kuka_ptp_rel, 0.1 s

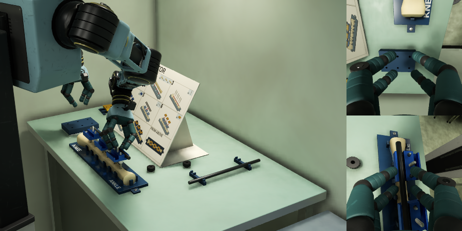R joints 57 -7 -99 49 -96 104 79, 323 -28 89, -53 -41 -74, -84 38 39, 19, tips 18 -18 131, 19 17 131, -19 18 131, -19 -18 131. L joints 90 59 -123 106 -100 59 -147, 422 279 140, 0 -1 -100, -95 30 0, 24, tips 19 20 131, 19 -20 131, -19 -19 131, -19 20 131. Torso joints 908. Base. Camera -709 -1137 795, 71 60 -37, 65 -76 0

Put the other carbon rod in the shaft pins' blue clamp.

R: PTP_REL {A1 0.06, A2 0.11, A3 0.04, A4 0.26, A5 0.04, A6 0.07, A7 0.14}
R: GRIP(21.0)
L: GRIP(24.6)
